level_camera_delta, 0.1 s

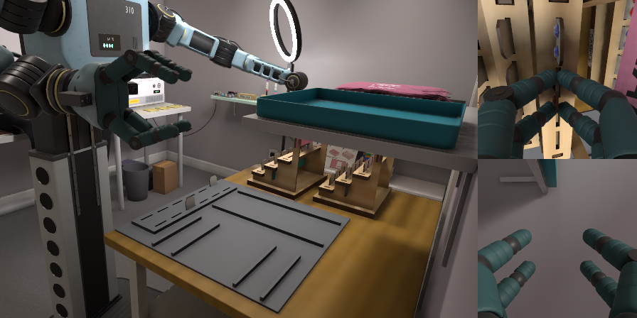R -76 66 410, 96 1 -27, 0 -100 0, 48, tips 18 -32 131, 19 32 131, -19 32 131, -19 -32 131. L 250 313 1172, 19 97 -14, 77 -23 -60, 0, tips 19 7 131, 19 -7 131, -19 -7 131, -19 7 130. Base. Camera 470, 2 31 95, 100 -5 0

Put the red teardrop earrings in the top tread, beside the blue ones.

R500500500500500500501t500500500i500500500m500501500r500500500 L500499499500500500501t500501500i500499500m500499500r500501500 B500500500
